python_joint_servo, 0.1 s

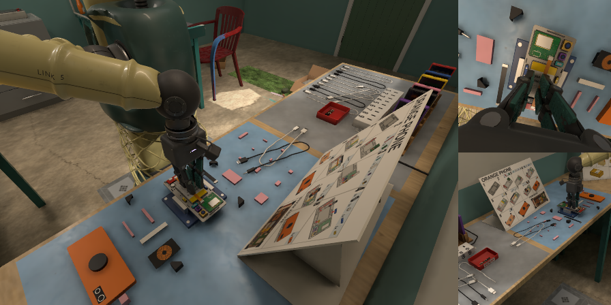R joints 141 50 42 121 -66 -72 53, 616 -258 54, 0 -1 -100, 0 -100 1, 14. Torso joints 419. Base. Camera 947 -449 480, -53 52 -67, 70 71 -1
arm.servo_j([2.457, 0.874, 0.731, 2.104, -1.152, -1.254, 0.928])
arm.gripper.move(0.014)
torso.move(0.419)
base.move(0.000, 0.000, 0.000)

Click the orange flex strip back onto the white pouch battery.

arm.servo_j([2.453, 0.876, 0.728, 2.105, -1.153, -1.248, 0.926])
